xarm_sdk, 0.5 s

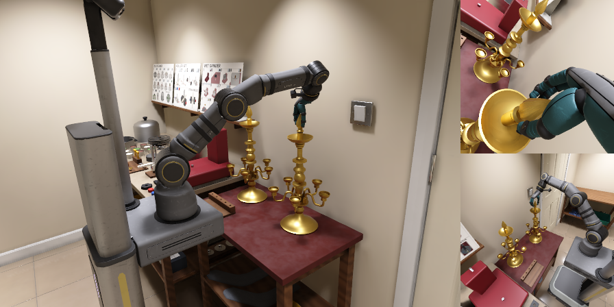R 575 -37 441, 0 0 -100, 42 91 0, 36, tips 12 15 105, 20 63 106, 6 63 106. Base. Camera -271 -860 704, 51 80 -31, 83 -55 -6
arm.set_servo_cartesian([575.1, -36.8, 441.3, 179.8, 0.0, 154.9])
arm.set_gripper_position(377)
arm.move_thumb(12.2, 14.9, 105.1)
arm.move_index(19.8, 63.1, 105.8)
arm.move_middle(5.9, 63.3, 105.6)
base.move(0.0, 0.0, 0.0)

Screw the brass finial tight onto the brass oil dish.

arm.set_servo_cartesian([575.6, -36.8, 441.3, 179.8, 0.0, 154.5])
arm.set_gripper_position(110)
arm.move_thumb(12.3, 23.9, 105.1)
arm.move_index(19.8, 55.3, 105.8)
arm.move_middle(5.7, 56.6, 105.6)
